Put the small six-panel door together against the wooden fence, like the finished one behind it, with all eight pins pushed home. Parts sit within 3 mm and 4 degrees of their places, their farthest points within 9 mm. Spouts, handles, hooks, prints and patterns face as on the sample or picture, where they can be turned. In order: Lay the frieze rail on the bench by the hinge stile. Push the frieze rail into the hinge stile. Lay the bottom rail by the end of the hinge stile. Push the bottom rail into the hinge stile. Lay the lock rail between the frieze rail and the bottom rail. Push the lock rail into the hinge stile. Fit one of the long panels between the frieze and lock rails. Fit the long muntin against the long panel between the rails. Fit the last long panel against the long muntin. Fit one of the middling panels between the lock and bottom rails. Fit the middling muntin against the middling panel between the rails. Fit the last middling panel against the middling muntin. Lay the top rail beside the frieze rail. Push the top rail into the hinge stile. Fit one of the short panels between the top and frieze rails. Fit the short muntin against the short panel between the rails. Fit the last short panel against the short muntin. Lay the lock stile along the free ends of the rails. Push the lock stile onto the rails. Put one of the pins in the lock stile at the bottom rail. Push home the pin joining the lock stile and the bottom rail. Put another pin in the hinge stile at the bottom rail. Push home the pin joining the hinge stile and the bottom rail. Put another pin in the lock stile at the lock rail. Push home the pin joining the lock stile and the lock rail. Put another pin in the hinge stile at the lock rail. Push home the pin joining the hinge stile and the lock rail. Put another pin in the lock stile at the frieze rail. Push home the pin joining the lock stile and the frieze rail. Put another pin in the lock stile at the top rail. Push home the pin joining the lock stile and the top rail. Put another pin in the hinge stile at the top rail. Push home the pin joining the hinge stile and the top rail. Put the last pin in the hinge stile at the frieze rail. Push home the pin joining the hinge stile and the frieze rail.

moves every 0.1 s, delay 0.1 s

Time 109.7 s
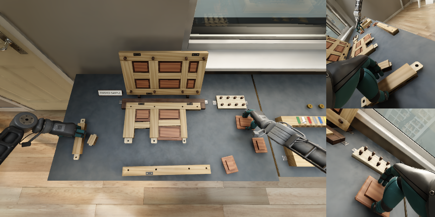C569 R615689303500600502507498600056t515510625i524581626m507581625r490540566e638587210 L383686286500600500400500498043t516482624i524424625m506425625r490460566e361600209 E500569

R500503498i500495500m500495500
R500501498i500494500m500495500
R500491498t500505500m500495500
R498479498t500505500i500499500m499500500
R487473496t500502499i500497499m500498499
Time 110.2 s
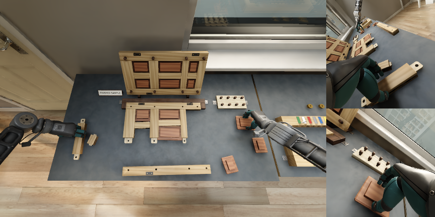C569 R615688303500600502506498600045t515514625i524574626m507574626r490540566e639585210 L383686286500600500400500498043t516482624i524424625m506425625r490460566e361600209 E500569

R472475493t500507499i500494499m500495499r500500498
R457485488t500505500i500494500m500495500r500499500
R450496485500499500500i500496500m500496500r500500501
R447500485t500503500i500496500m500496500r500500501
R446500486500499500500t500504500i500495500m500496500
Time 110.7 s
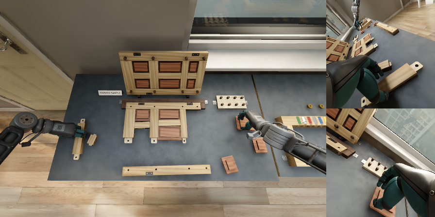C569 R599678298500600502506498600032t515521624i524568625m506569625r490540566e640579210 L383686286500600500400500498043t516482624i524424625m506425625r490460566e361600209 E500569

R446500486t500504500m500496500
R447500485500499500500t500504500i500495500m500496500
R447500485t500504500i500495500m500496500 L500500500
R447500486500499500500t499504500i500495500m500496500
R446500486t499504500i500495500m500496500
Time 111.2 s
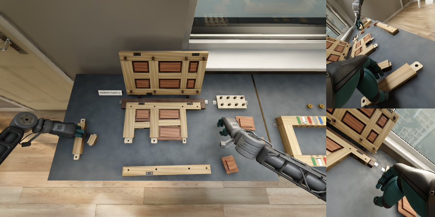C569 R570678291500600502505498600020t516527624i524560625m506563625r490540566e634600208 L383686286500600500400500498043t516482624i524424625m506425625r490460566e361600209 E500569

R447500485500499500500t500504500i500495500m500496500
R447500485t500505500i500495500m500496500e469542502
R447500485500499500500t500505500i500494500m500495500e466539504
R447500486t500505500m500495500e463538504
R447500486500499500500t500505500m500495500e460535503
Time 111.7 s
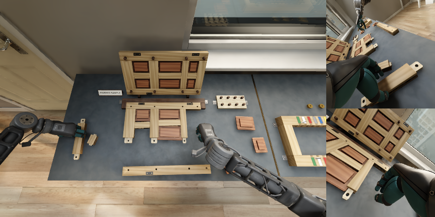C569 R542678283501600502504498600006t515533624i524553626m506556625r490540566e618623208 L383686286500600500400500498043t516482624i524424625m506425625r490460566e361600209 E500569

R447500485t500505500m500496500e458532503
R447500485500499500500t500505500e456529503
R447500485t500505500e455526503
R447500485t500502499i499499499m500499499e455522503
R448500485500499500500t501508497i499496498m499496498r500500498e454518503
